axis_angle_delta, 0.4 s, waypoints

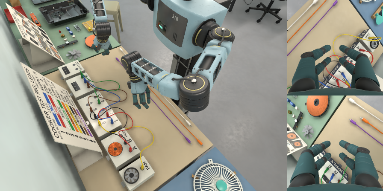R 353 -286 170, -5 -44 -90, -64 70 -31, 20, tips 18 -19 131, 19 18 131, -19 19 131, -19 -18 131. L 356 164 172, -4 41 -91, 72 64 26, 20, tips 18 18 131, 19 -18 131, -19 -18 131, -19 19 131. Base. Camera 663 572 912, -36 -48 -80, -83 55 4

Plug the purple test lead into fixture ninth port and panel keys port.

right position: -6.9 -1.3 -3.0; rotation: -0.57 0.55 0.61 33.5; index: 0.0 0.0 0.0; middle: 0.0 0.0 0.0; ring: 0.0 0.0 0.0
left position: -6.6 10.7 -2.0; rotation: 0.65 0.53 -0.54 30.8; gripper: 2.0; thumb: 0.0 0.0 -0.1; index: 0.0 0.1 0.0; middle: 0.0 0.0 0.0; ring: 0.0 0.1 0.0
base: 0.0 0.0 0.0
